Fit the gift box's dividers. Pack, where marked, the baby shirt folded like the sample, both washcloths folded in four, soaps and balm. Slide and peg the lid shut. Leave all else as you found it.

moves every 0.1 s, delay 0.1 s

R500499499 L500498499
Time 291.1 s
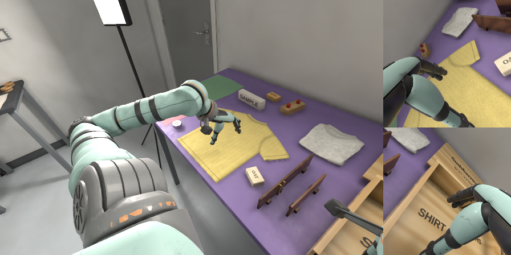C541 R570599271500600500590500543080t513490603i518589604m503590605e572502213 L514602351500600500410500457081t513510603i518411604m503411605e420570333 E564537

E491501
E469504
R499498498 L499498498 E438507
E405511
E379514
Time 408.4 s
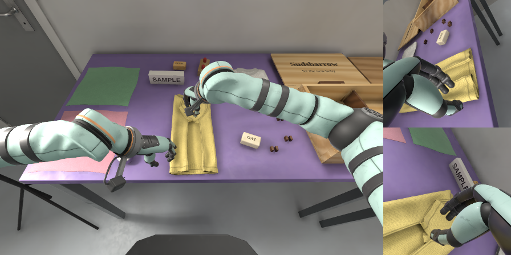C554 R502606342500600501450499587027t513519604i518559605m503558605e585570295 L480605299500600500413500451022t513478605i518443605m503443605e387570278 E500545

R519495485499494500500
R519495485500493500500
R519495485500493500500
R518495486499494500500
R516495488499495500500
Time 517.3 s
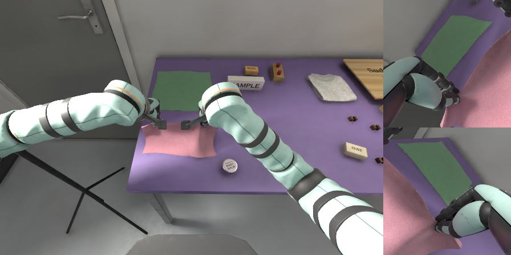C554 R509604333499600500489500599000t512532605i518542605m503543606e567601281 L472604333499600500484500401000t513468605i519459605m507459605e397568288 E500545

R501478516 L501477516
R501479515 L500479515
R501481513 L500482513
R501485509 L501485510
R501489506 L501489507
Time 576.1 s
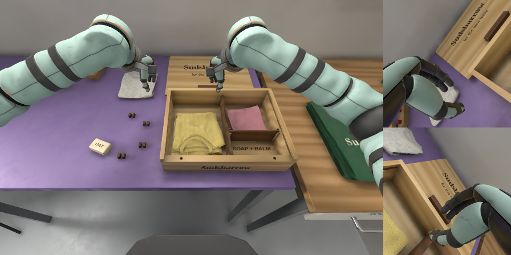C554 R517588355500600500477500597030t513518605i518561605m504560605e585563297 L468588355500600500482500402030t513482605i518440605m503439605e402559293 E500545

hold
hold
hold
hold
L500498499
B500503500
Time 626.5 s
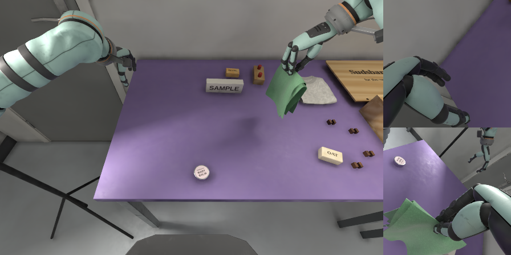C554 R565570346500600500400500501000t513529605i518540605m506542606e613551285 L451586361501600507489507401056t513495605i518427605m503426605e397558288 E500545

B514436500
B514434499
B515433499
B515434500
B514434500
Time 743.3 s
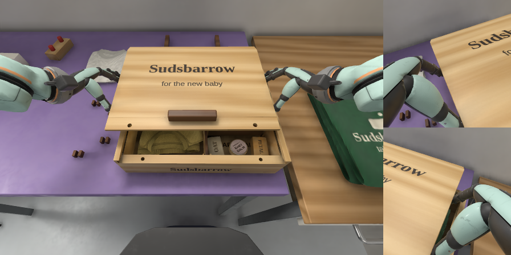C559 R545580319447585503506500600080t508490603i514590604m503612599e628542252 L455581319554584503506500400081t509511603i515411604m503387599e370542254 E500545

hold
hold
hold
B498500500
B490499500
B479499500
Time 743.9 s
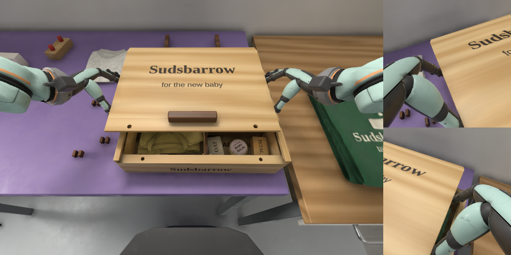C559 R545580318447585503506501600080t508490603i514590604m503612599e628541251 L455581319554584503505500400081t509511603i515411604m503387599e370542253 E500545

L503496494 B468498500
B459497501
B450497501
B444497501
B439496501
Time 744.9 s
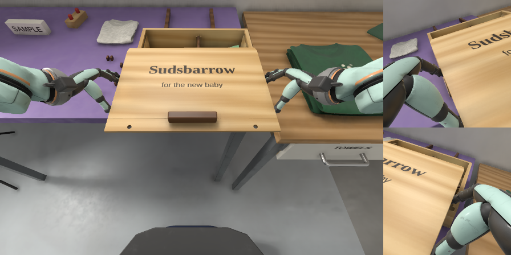C559 R544580319447585503506500600080t508490603i514590604m503612599e628542252 L455580319554584503505500400081t509511603i515411604m503387599e370542254 E500545

B450496501
B458497501
B466498500
R497499501 B476499500
B488499500
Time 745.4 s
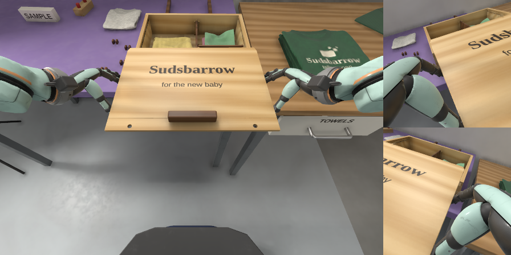C559 R544580319447585503506500600080t508490603i514590604m503612599e628542253 L455580320553584503505500400081t509511603i515411604m503387599e370542255 E500545

hold
hold
hold
hold
hold
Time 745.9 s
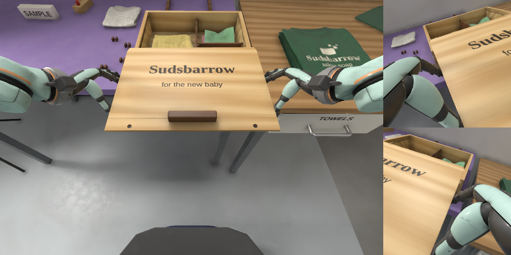C559 R544580318447585503506501600080t508490603i514590604m503612599e628541251 L455581319554584503505500400081t509511603i515411604m503387599e370542253 E500545

hold
hold
hold
hold
hold
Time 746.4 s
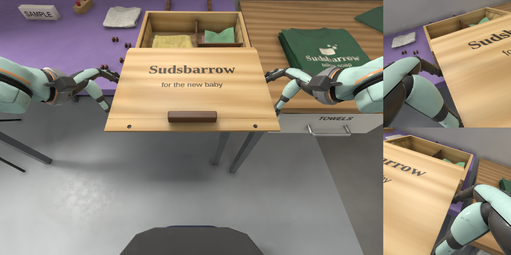C559 R544580319447585503506500600080t508490603i514590604m503612599e628541252 L455581319554584503505500400081t509511603i515411604m503387599e370542254 E500545

R498500498 L503499498
R498503498 L503502499
R498505498 L503505499
R497507498500500500500 L503507499
R497509498 L503508499
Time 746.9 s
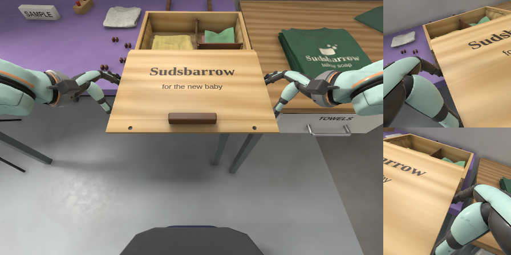C559 R544583318447585503507500600080t508490603i514590604m503612599e628543252 L455583319553584503505500400081t509511603i515411604m503387599e370543254 E500545

R498510498 L503509499
R498510498501500500500 L503510499
R498510499 L503510499500501501500
R498510499500500500500 L503509500
R498509499 L503509501
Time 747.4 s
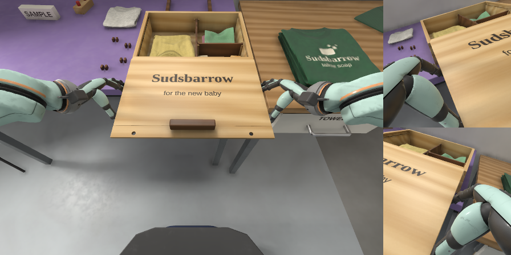C559 R545589318447584504507500600080t509490603i514590604m503612599e629546252 L455588320553585502505500400081t509511603i515411604m503387599e370546255 E500545

R497508500 L502509501501501500500
R497507501 L502507501
R498505502 L503505502
R498504501 L503503501
hold
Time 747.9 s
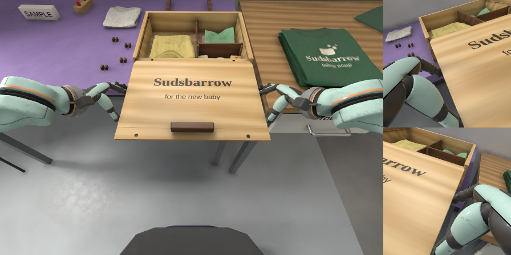C559 R545593319446584504507500600080t509490603i514590604m503612599e628550252 L455593321553585502504500400081t509511603i515411604m503387599e371550255 E500545

hold
hold
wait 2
R498499500 L503499500
hold
R497499501 L502499501
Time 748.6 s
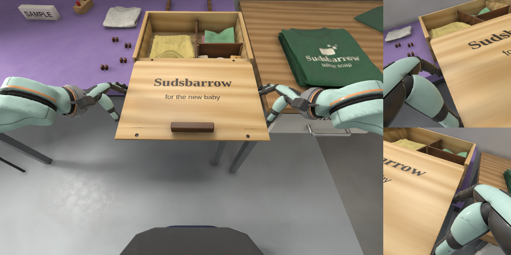C559 R545594320446584504507500600080t509490603i514590604m503612599e628550253 L455593322553585502504500400081t509511603i515411604m503387599e371551256 E500545

R497498502 L502499502
R498498503 L503499503
R498499504 L503499503
R498499504 L503498503
R498498504 L503498504
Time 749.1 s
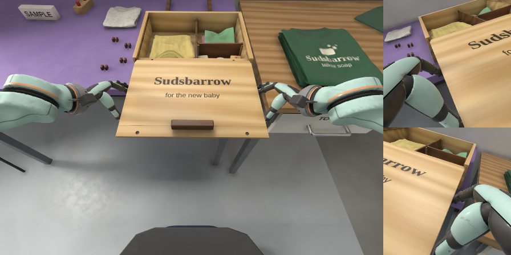C559 R545594322446584504507500600080t509490603i514590604m503612599e628551254 L455594324553585502504500400081t509511603i515411604m503387599e371552257 E500545

R497498504 L502498504
R497499504 L502499504
R498499504 L503499504
R498499504 L503499504
R498499504 L503499503
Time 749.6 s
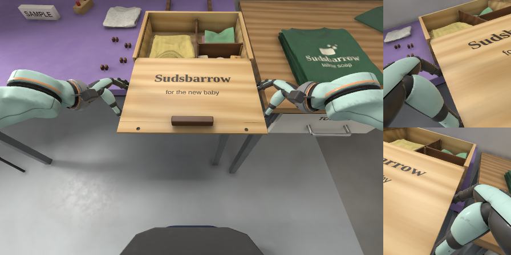C559 R545594325446584504507500600080t509490603i514590604m503612599e627552255 L455594327553585502504500400081t509511603i515411604m503387599e372553258 E500545

R498499504 L503499503
R498498504 L503498504
R497498503 L502498504
R497498502 L502498502
R498499502 L503498501
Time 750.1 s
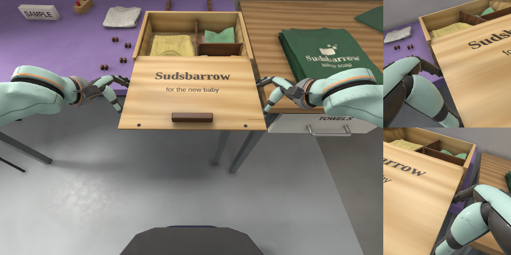C559 R545594327446584504507500600080t509490603i515590604m503612599e626553257 L455594329553585502504500400081t509511603i515411604m503387599e373553259 E500545

hold
hold
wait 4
R498498499 L503498500
R498498500 L503498501
R498498502 L502499502
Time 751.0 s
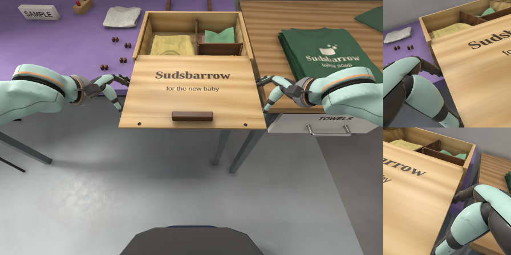C559 R545594328446584504507500600080t509490603i515590604m503612599e626553257 L456594330553585502504500400081t509511603i515411604m503387599e373554260 E500545

R497498503 L502499503
R497498504 L503498503
R498499504 L503498504
R498499504 L503498504
R498498505 L503498504
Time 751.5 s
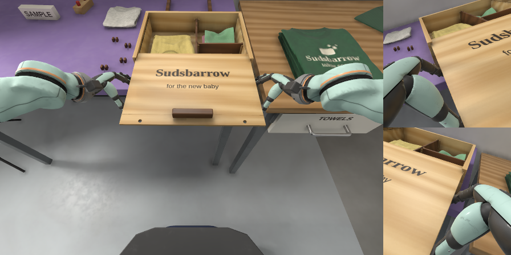C559 R545594331446584504507500600080t509490603i515590604m503612599e625554259 L455594332553585502504500400081t509511603i515411604m503387599e374554262 E500545

R498498505 L503498505
R498498505 L503498505
R498498505 L502498504
R498498504 L502498504
R497498504 L503498505
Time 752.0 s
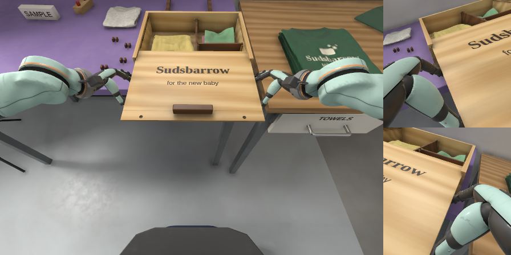C559 R545594334446584504507500600080t509490603i515590604m503612599e624555260 L456594336553585502504500400081t509511603i515411604m503387599e375555263 E500545

R497498505 L503498505
R498498505 L503498504
R498498505 L503498504
R498498504 L503498505
R498498504 L503498505
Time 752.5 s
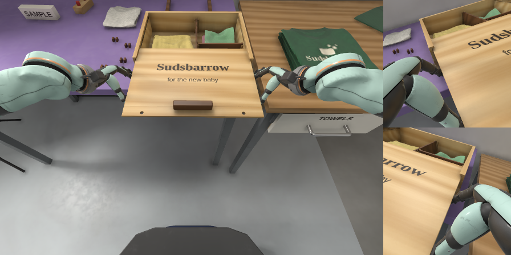C559 R545594337446584504507500600080t509490603i515590604m503612599e623555262 L456594338553585502504500400081t509511603i515411604m503387599e376556265 E500545

R498498505 L503498504
R498498505 L503498504
R498498504 L503498504
R497498504 L502498505
R497498505 L502498505
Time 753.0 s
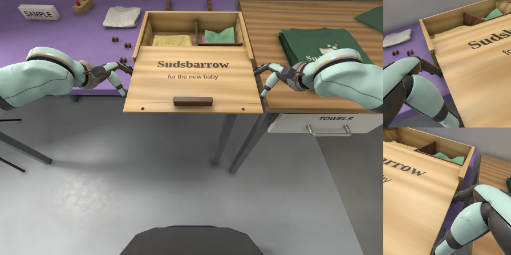C559 R545594340446584504507500600080t509490603i515590604m503612599e622556264 L456594342553585502504500400081t509511603i515411604m503387599e378556267 E500545

R498499504 L503498504
R498499503 L503498503
R498498502
L503499500
hold
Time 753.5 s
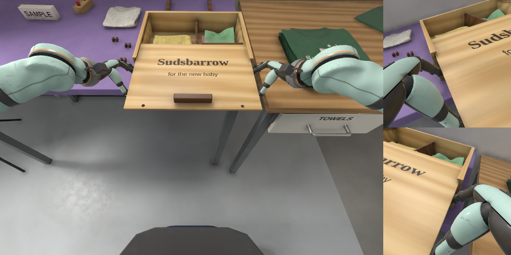C559 R545594342446584504507500600080t509490603i515590604m503612599e621557265 L456594344553585502504500400081t509511603i515411604m503387599e379557268 E500545

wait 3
L501499498
R499499499
R501500499 L499500499
R503500499 L498500499
R504500498 L496500498
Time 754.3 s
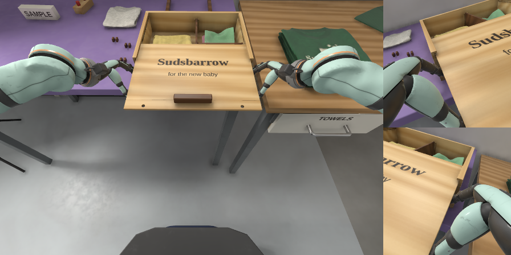C559 R546595342446584504507500600080t511490603i516589604m503612599e621557265 L455595344553585502504500400081t511511603i517411604m503387599e378557268 E500545

R506499498 L495499498
R506498498 L495498498
R506498498 L494498498
hold
hold
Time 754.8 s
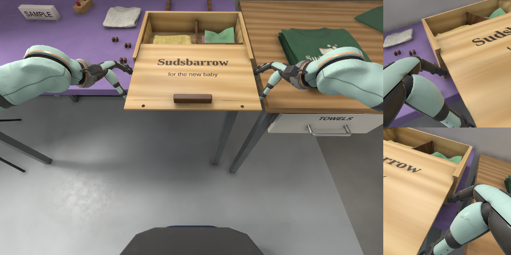C559 R549595342447584504507500600080t513489603i518589604m503612599e622556263 L452595344553585502504500400081t513511603i518412605m503387599e377556266 E500545

R500498499t500501501m500496502 L500498499
R502494498500500499500t500511501i500494501m500472506 L498495499500500501500
R505490497500500498500t500516501i500488501m500467506 L495492499
R508485497500500497500t500513501i500488501 L493488498500500502500
R510481496500500496500t500511500m500487500 L491485498500500503500
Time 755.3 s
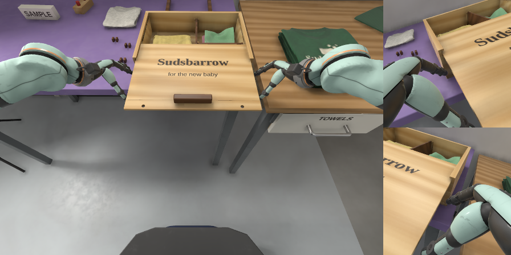C559 R550592341448586504507500600069t513501604i517580607m503585605e623552262 L451593343552585502504500400081t513511603i518412605m503387599e376554265 E500545

R507477494500500494500t500508500i500493499m500490500 L489482499500500505500
R502475492499499491500t500507500i500491499m500488500 L489480501500500506500
R490480491499499489500t500502500i500495500m500492501 L493481506499500507500
R479486490499499488500m500498500 L497484511499500509500
R474490490500499488500t500498500i500498500m500498500 L501488515500500511500
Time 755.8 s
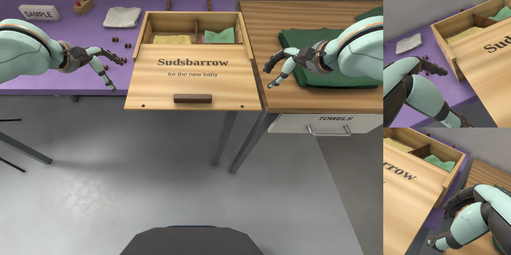C559 R550582338462593502506500600046t513511605i517569605m503569605e621545266 L446584346542591502504500400081t513511603i518412605m503387599e377547268 E500545

R473491490500499488500t500499500i500499500m500499500 L504491516500500511500
R474491489499498488500t500505500i500496500m500497500 L506492516500500511500
R473491489499498488500t500501500i500498500 L506492516500500511500
R473491489500499489500t500502500 L506492516500500511500
R473492489500499489500t500508499i500494499m500496499 L506492516500500511500
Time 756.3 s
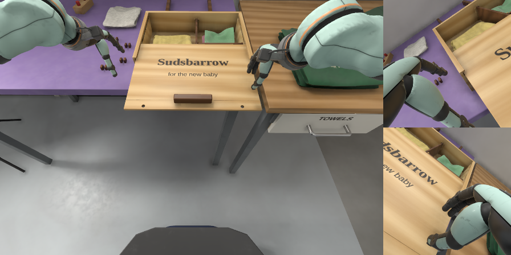C559 R537578333482598501504500600042t513512605i517567606m503567605e612542277 L447581354525597501504500400081t513511603i518412605m503387599e385546277 E500545

R473493490500499490500t500502500i500499500m500499500 L506492516500500511500
R473495490500499492500t500508499i500494500m500497500 L507492517500500511500
R473498491499499494500t500498500i500502500m500501500 L507494518500500509500
R473500492 L507497519500500507500
R473502493t500496500 L506500519501500505500
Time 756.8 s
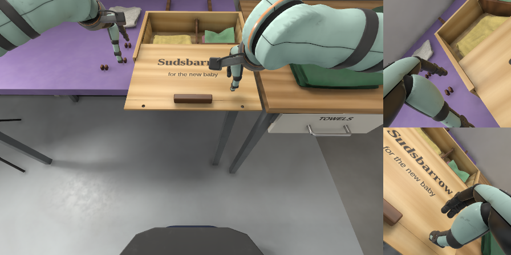C559 R523576328499600500502500600033t513517604i517562605m503564605e596536289 L450578364505600499503499400081t513511603i518412605m503387599e397543287 E500545

R474503493 L506503519501500503500
R473503493 L507504519
R474503493 L506504519
R476502494 L505504517
R479502494 L505503515
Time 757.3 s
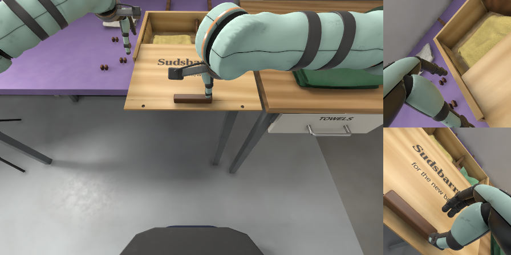C559 R508578325500600500502500600039t513514604i517565605m503566605e582535296 L453580375500600499503499400081t513511603i518412605m503387599e408545294 E500545

R483501495 L504502511
R488501496 L503501507
L502500503
R499498498
hold
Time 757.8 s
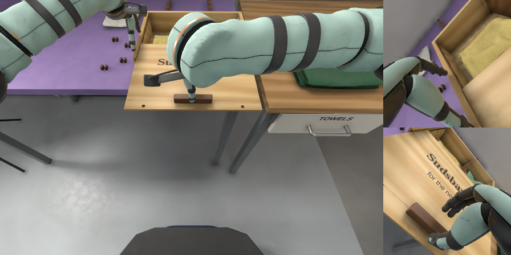C559 R500580323500600500502500600039t513513604i517565605m503566605e575535298 L455582381500600500503500400081t513511603i518412605m503387599e414546296 E500545

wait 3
R501499499
R502499499
hold
hold
R500498499
hold
R500500499t500505500i500495500m500495500 L500499499
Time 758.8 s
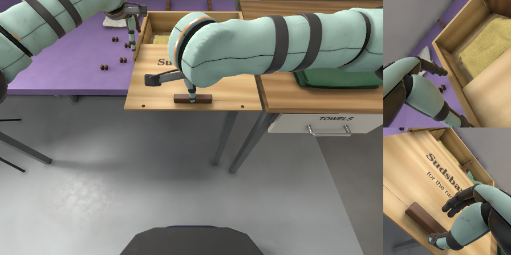C559 R500580323500600500502500600039t513513604i517565605m503566605e575535298 L455582381500600500503500400081t513511603i518412605m503387599e414546296 E500545

R501505499 L501500499
R501508499t500505500 L501502499
R501508499501500499500t500502500i500499500m501500500 L501502498
R500508499t500507499i500496500m500499500 L500502498
R500508499t500501500i501500500m500500501 L500502498
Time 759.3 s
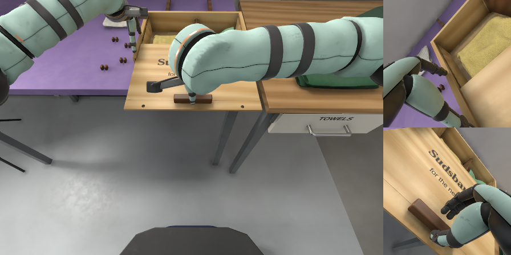C559 R500584324501600500502500600029t513519604i517560605m504561605e574537298 L455584381500600500503500400081t513511603i518412605m503387599e414547296 E500545

R500506499t500506499i500496500m500497500e501512501
Rt500498500i500501500m500499500 L501499499
Rt500498501
hold
hold
Rt500499500
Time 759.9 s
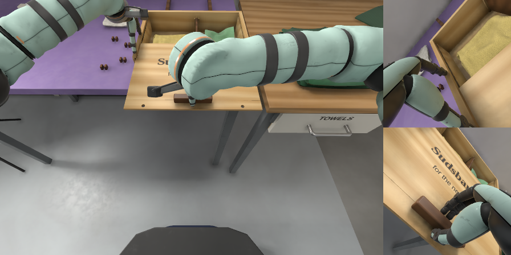C559 R500586324501600500502500600028t513519605i517560605m503560605e574539298 L455584381500600500503500400081t513511603i518412605m503387599e414547296 E500545

R501499499
L500500498
L500502498
L500504499
hold
hold
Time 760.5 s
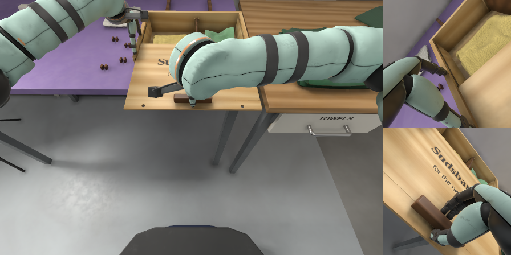C559 R500586324501600501502499600028t513519605i517560605m503560605e575540299 L455585382500600500503500400081t513511603i518411604m503387599e414548297 E500545

L500504499
hold
hold
Lt501499500i500501500
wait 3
Rt500505500i500496500m500495500
hold
Rt500505500i500496500m500495500
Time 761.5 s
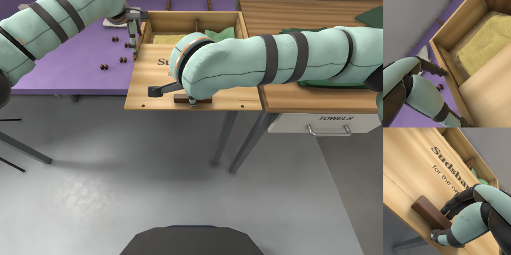C559 R500586324501600501502499600025t513521605i517558605m503558605e574540299 L455585382500600501503501400081t513512602i518412605m503387599e414548297 E500545

Rt500505500i500496500m500495500
Rt500504500i500496500m500495500
Rt500499500i500496500m500495500
Ri500496500m500500499
Ri500495500m500500499
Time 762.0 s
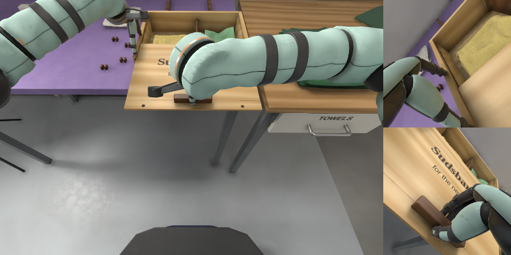C559 R500586324501600501502499600016t513524605i517553605m503552606e574540299 L455585382500600501503501400081t513512602i518412605m503387599e414548297 E500545

Ri500495500
Rt501508498i500498499m500497500
Rt501515496i500495497m500495499
Rt502520494i500492496m500494498
Rt501517495
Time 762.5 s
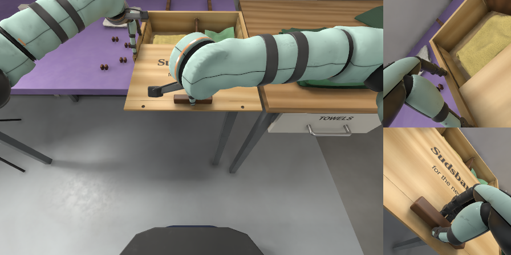C559 R500586324501600501502499600014t513524604i518551605m503551605e574540299 L455585382500600501503501400081t513512602i518412605m503387599e414548297 E500545

Ri499491497
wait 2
R500498500
R500498502
R500498504
R500498505
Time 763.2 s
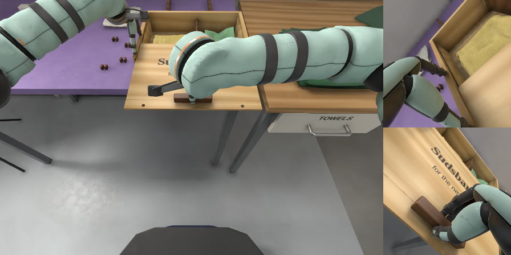C559 R500586325501600501502499600013t513525604i517550605m503551605e574540299 L455585382500600501503501400081t513512602i518412605m503387599e414548297 E500545

R500498505
R500498505
R501498506
R501498506
R500498505
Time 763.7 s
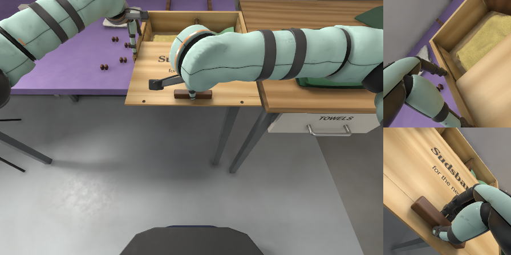C559 R500586328501600500502500600013t513525604i517550605m503551605e575541299 L455585382500600501503501400081t513512602i518412605m503387599e414548297 E500545

R500499505
R500499505
R500499505
R501499505
R501498506
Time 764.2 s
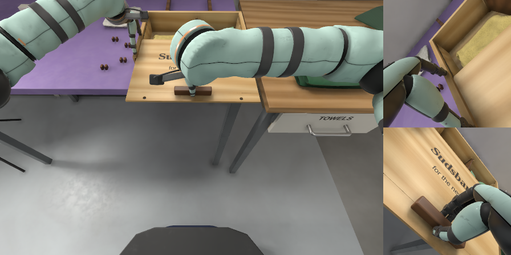C559 R500586331501600500502500600013t512525604i517550605m503551605e574541299 L455585382500600501503501400081t513512602i518412604m503387599e414548297 E500545

R500498506
R500499505
R500499505
R500499506
R500499506
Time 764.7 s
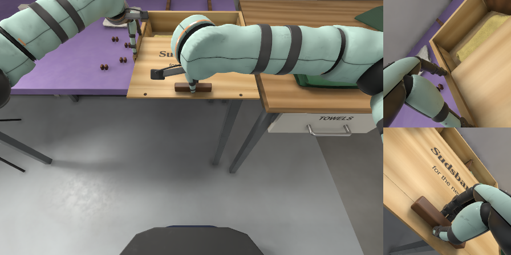C559 R500586334501600500502500600013t512525604i517550605m503551605e574542299 L455585382500600501503501400081t513512602i518412604m503387599e414548297 E500545

R500499505
R501498505
R501498505
R500499505
R500500506
